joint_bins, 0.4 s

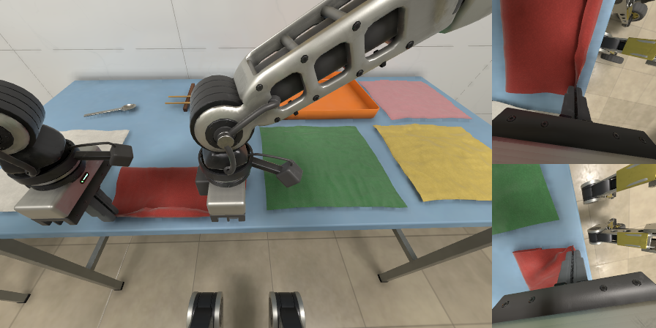R joints 120 4 -113 116 -70 60 9, 286 25 22, 0 0 -100, -100 -2 0, 2. L joints 118 74 -119 141 -87 83 -24, 280 254 22, 0 0 -100, -100 -2 0, 2. Torso joints 254. Base. Head 0 49. Camera 118 0 344, 66 0 -75, 0 -100 0

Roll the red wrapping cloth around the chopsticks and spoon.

129 128 129 130 128 128 130 44 128 129 128 130 128 128 129 44 128 128 128 128 128 128
